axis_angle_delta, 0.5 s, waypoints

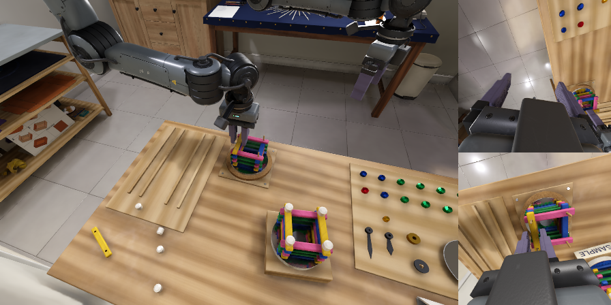R 403 -34 104, 0 0 -100, 89 45 0, 23. L 594 269 220, 0 0 -100, 0 -100 0, 94. Base. Camera 705 -351 556, -48 44 -76, 70 71 -3

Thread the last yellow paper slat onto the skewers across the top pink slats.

right position: -1.2 -7.0 3.2; rotation: 0.00 0.02 -1.00 18.5
left position: 0.0 0.0 0.0
base: 0.0 0.0 0.0
